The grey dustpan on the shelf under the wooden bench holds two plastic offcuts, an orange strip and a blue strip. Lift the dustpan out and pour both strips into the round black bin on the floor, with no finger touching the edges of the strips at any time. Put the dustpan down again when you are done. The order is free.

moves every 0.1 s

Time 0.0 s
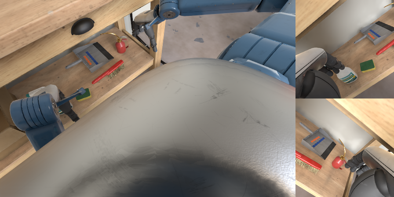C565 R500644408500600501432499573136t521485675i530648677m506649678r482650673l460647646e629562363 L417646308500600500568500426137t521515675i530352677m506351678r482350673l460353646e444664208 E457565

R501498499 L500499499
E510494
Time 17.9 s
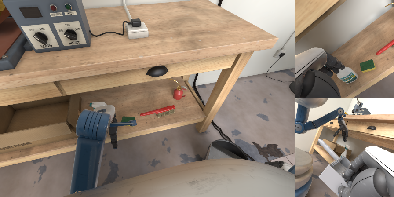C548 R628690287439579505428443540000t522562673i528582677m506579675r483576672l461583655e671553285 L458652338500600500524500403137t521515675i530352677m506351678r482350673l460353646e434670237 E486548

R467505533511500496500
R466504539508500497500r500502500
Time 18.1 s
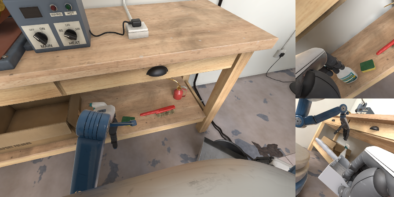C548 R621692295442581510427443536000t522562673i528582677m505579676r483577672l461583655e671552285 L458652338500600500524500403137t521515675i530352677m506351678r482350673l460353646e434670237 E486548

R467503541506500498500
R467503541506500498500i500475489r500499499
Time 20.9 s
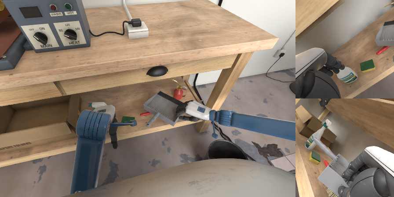C548 R551695388458585533425447539000t522562673i529581677m505580676r482578672l461583655e661598289 L459652338500600500524500403137t521515675i530352677m506351678r482350673l460353646e434670237 E486548

R461497540501513500500
R461497540501514500500
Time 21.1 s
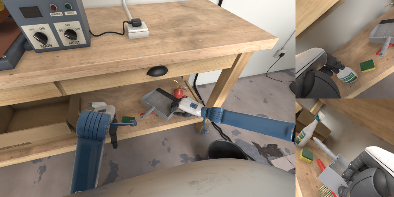C548 R543695397461585536428448547000t522562673i529581677m505580676r482578672l461583655e657604292 L459652338500600500524500403137t521515675i530352677m506351678r482350673l460353646e434670237 E486548

R460497540502515500500
R459497539503517500500
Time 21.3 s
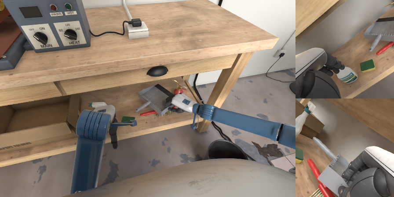C548 R535695405466585540434448554000t522562673i529581677m505580676r482578672l461583655e651613295 L459652338500600500524500403137t521515675i530352677m506351678r482350673l460353646e434670237 E486548

R459498537502518500500
R461499536502518500500e448559500
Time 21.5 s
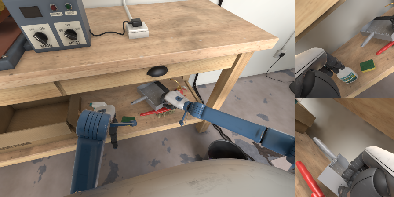C548 R527695414471585543441449562000t522562673i529581677m505580676r482578672l461583655e642625296 L459652338500600500524500403137t521515675i530352677m506351678r482350673l460353646e434670237 E486548

R460499537503518500500e443553505
R460498537503518500500e438548509
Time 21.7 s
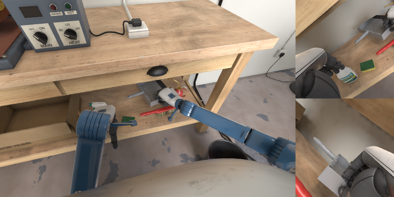C548 R519695422477585547449448569000t522562673i529581677m505580676r482578672l461583655e631634298 L459652338500600500524500403137t521515675i530352677m506351678r482350673l460353646e435670237 E486548

R460500538502518500500
R463503539502517501500
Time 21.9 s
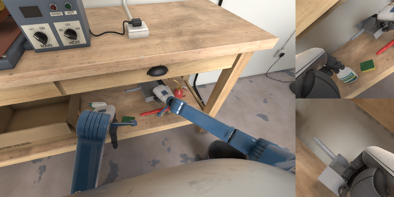C548 R512696431483585549459449575000t522562673i529581677m505580676r482578672l461583655e618642301 L459652338500600500524500403137t521515675i530352677m506351678r482350673l460353646e435670237 E486548

R477517535502512503500
R495534529502507504500
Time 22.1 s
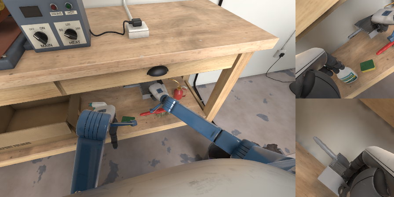C548 R508701438485585550465448578000t522562673i529581677m505580676r482578672l461583655e605649303 L459652338500600500524500403137t521515675i530352677m506351678r482350673l460353646e435670237 E486548

R504545519500503502500
R502547507497501500500t497518492i500477489r501497499
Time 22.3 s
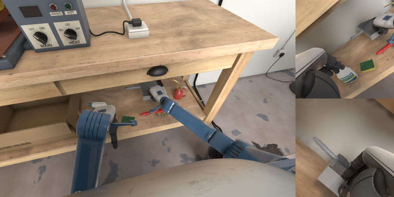C548 R509711442484586548467450580000t522562673i529581677m505580676r482578672l461583655e598652303 L459652338500600500524500403137t521515675i530352677m506351678r482350673l460353646e435670237 E486548

R500535502494500497500
R499523500491500496500
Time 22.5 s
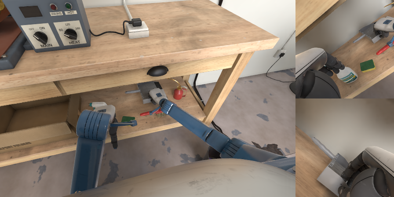C548 R509718442486589543466455583000t522562673i530581677m505580676r483578672l461583655e595651306 L459652338500600500524500403137t521515675i530352677m506351678r482350673l460353646e435670237 E486548

R500511501491500496500
R501508500492500496500
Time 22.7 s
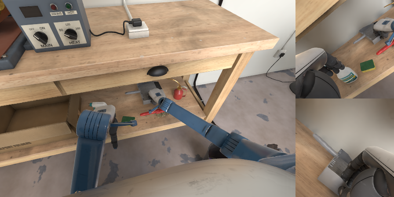C548 R509721442489592537465462586000t522561673i530580677m506579675r483578672l461583655e596648311 L459652338500600500524500403137t521515675i530352677m506351678r482350673l460353646e435670237 E486548

R501504500493500497500
R501501500495500498500
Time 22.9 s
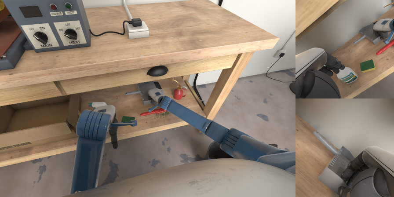C548 R509722442490594532465466587000t522561673i530580676m506579675r483578672l461583655e596646314 L459652338500600500524500403137t521515675i530352677m506351678r482350673l460353646e435670237 E486548

R501501499497500498500
hold
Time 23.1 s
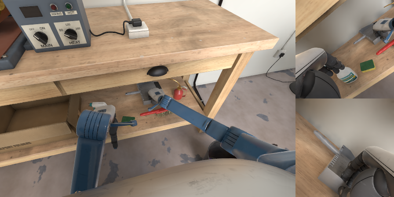C548 R509722442491595531464468588000t522561673i530580676m506579675r483578672l461583655e596644316 L459652338500600500524500403137t521515675i530352677m506351678r482350673l460353646e435670237 E486548

hold
R500498500501500501500
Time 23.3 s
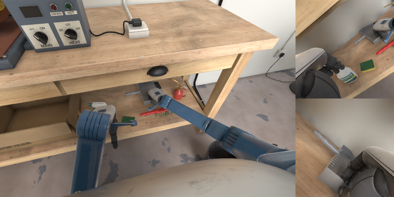C548 R509722442491595531464468588000t522561673i530580676m506579675r483578672l461583655e596644316 L459652338500600500524500403137t521515675i530352677m506351678r482350673l460353646e435670237 E486548

hold
hold
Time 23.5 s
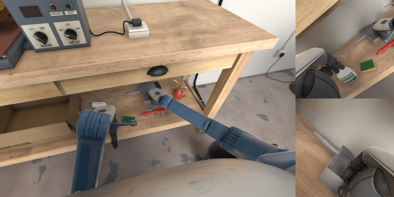C548 R509722442491595531464468588000t522561673i530580676m506579675r483578672l461583655e596644316 L459652338500600500524500403137t521515675i530352677m506351678r482350673l460353646e435670237 E486548

Rt498519492i498480491
hold
R500499499500500499500t499509497i500491496m500496498r500498499
Rt501500500i501500500m501500500r501500500
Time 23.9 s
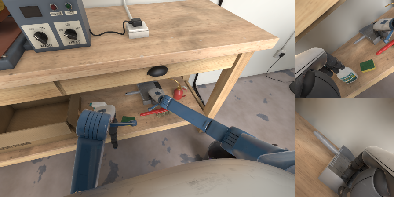C548 R509722442491595531464468588000t522561673i529580676m505579675r483578672l461583655e596644316 L459652338500600500524500403137t521515675i530352677m506351678r482350673l460353646e435670237 E486548

Rt500499500i501500500m500501500r500501500l500501500
Rt500499500i501500500r500501500
Rt499499500i500500499m500501500r500501500l500502500
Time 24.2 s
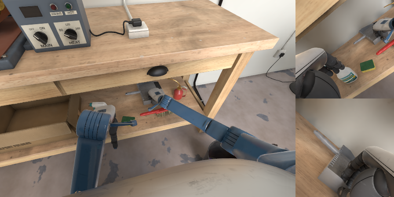C548 R509722442491595531464468588001t522559674i531582677m505581676r483579672l461583655e596644316 L459652338500600500524500403137t521515675i530352677m506351678r482350673l460353646e435670237 E486548

Rt500499500i500501500m500501500r500502500l500502500
Rt499493500i500505500m500506500r500506500l500506500
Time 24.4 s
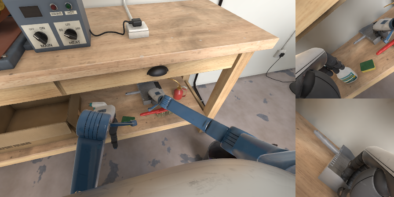C548 R509722442491595531464468588003t522558674i530583677m506582676r483581672l461585655e596644316 L459652338500600500524500403137t521515675i530352677m506351678r482350673l460353646e435670237 E486548

Rt499487502i500508501m500507501r500509500l500508500
R499498500
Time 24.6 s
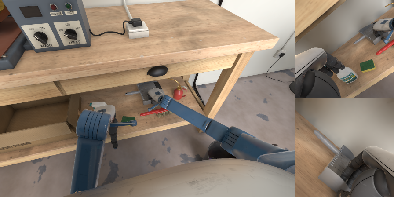C548 R509722442491595531464468588017t521550675i530588677m506587676r483587672l461591655e596644316 L459652338500600500524500403137t521515675i530352677m506351678r482350673l460353646e435670237 E486548

Rt500493502i499502501m500502502r499504501
R500493500499500499500t500496501i500501500m500502501r499503500l500502500
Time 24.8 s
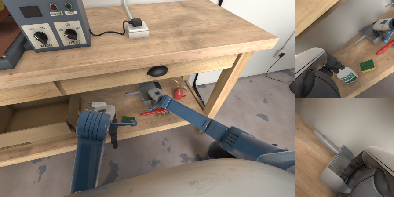C548 R509722442492595531464468588022t521546676i530590678m506588678r482589673l461592655e596644316 L459652338500600500524500403137t521515675i530352677m506351678r482350673l460353646e435670237 E486548

R500485499i500499501m500501501r500501500
R500472499t500495500i500503500m500504500r500504500l500504500
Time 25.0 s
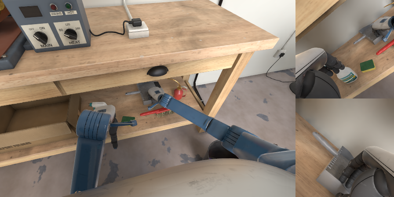C548 R509718442492595530464469588024t521544676i530590678m506589678r482590672l461594655e597643317 L459652338500600500524500403137t521515675i530352677m506351678r482350673l460353646e435670237 E486548

R501464497t500492500i500506500m500507500r500507500l500507500
R505458494t500490500i500510500m500510500r500510500l500509500
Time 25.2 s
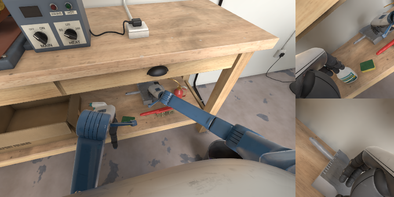C548 R509710441492595531464469588034t521539676i530594678m506594678r482595672l461598655e600642317 L459652338500600500524500403137t521515675i530352677m506351678r482350673l460353646e435670237 E486548

R509458486t501489500i500511500m500511500r500511500l500510500e528485501
R516464477t501489500i500511500m500511500r500511500l500511500
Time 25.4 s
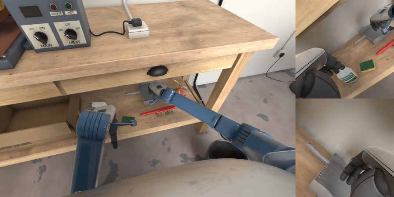C548 R512701438492595531464468588048t521532676i530601678m506602678r482603672l461605655e606639317 L459652338500600500524500403137t521515675i530352677m506351678r482350673l460353646e435670237 E486548

R521473469
R525480464499499500500
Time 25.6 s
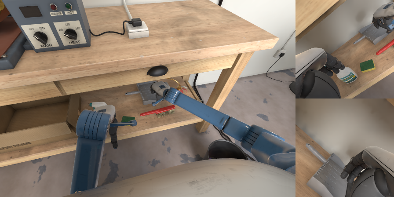C548 R517696431492595531464468588058t522527676i530606678m506607678r482608672l461610655e614637313 L459652338500600500524500403137t521515675i530352677m506351678r482350673l460353646e435670237 E486548

R526484461
R525487462
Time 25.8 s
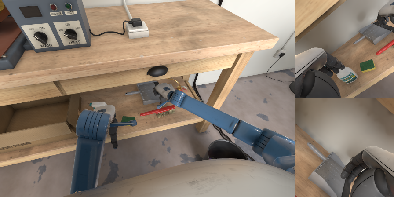C548 R522693423492595531464468588059t522526676i530607678m506607678r482608672l461611655e622635308 L459652338500600500524500403137t521515675i530352677m506351678r482350673l460353646e435670237 E486548

R523488465
R520490471e527485486
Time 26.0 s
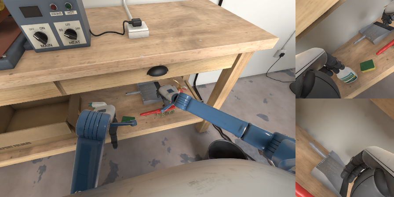C548 R527690416492595531464468588059t522526676i530607678m506607678r482608672l461611655e629633303 L459652338500600500524500403137t521515675i530352677m506351678r482350673l460353646e435670237 E486548

R516492477
R510495485
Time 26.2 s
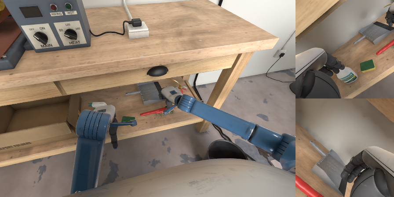C548 R530689412492595531464468588059t522526676i530607678m506607678r482608672l461611655e634630300 L459652338500600500524500403137t521515675i530352677m506351678r482350673l460353646e435670237 E486548

R504497493
hold
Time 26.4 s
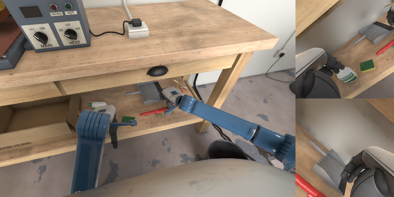C548 R530689411492595531464468588059t522526676i530607678m506607678r482608672l461611655e635629299 L459652338500600500524500403137t521515675i530352677m506351678r482350673l460353646e435670237 E486548

hold
hold
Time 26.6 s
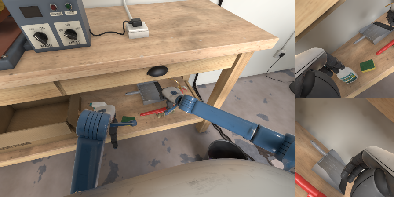C548 R530689411492595530464469588059t522526676i530607678m506607678r482608672l461611655e636629299 L459652338500600500524500403137t521515675i530352677m506351678r482350673l460353646e435670237 E486548

hold
hold
